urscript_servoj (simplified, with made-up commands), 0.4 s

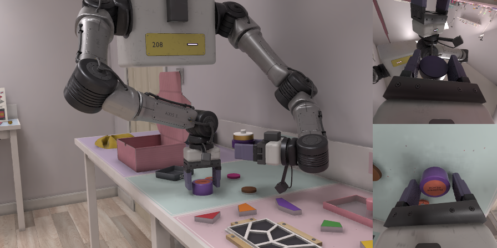R joints 58 20 -111 108 49 -73 -69, 306 -30 848, 0 0 -100, -17 -98 0, 71. L joints 45 15 -69 53 135 -104 -111, 425 34 960, -79 -61 0, 61 -79 0, 58. Torso joints 564. Base. Camera 1272 -516 1165, -90 41 -13, 42 91 -3
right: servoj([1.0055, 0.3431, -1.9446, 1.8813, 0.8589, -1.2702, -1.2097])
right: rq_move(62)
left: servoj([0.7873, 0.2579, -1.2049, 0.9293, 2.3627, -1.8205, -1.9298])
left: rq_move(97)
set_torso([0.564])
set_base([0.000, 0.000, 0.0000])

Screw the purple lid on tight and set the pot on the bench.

right: servoj([1.0002, 0.3388, -1.9487, 1.8697, 0.8518, -1.2602, -1.2197])
right: rq_move(122)
left: rq_move(124)
set_base([0.000, 0.000, 0.0001])
